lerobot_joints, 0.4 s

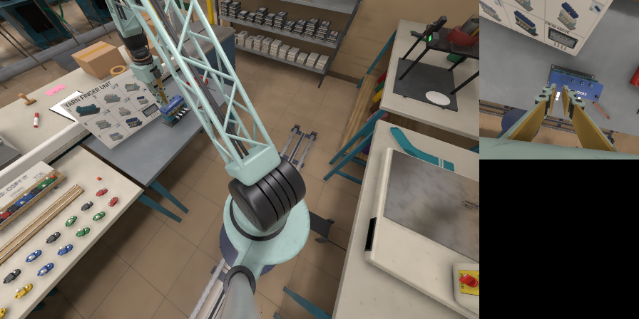R joints 21 48 94 0 38 -28, 813 -304 990, 0 0 -100, 12 -99 1, 18. Torso joints 240. Base. Camera 14 152 1653, 26 -44 -86, -86 -51 0
{"j1.pos": 21.2, "j2.pos": 47.9, "j3.pos": 93.8, "j4.pos": -0.3, "j5.pos": 38.0, "j6.pos": -27.7, "grip.pos": 10, "t1.pos": 240.0, "forward.pos": 0.0, "left.pos": 0.0, "turn_left.pos": 0.0}

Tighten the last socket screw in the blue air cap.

{"j1.pos": 25.9, "j2.pos": 49.9, "j3.pos": 88.6, "j4.pos": 0.0, "j5.pos": 41.5, "j6.pos": -56.6, "grip.pos": 10, "t1.pos": 240.0, "forward.pos": 0.0, "left.pos": 0.1, "turn_left.pos": 0.0}
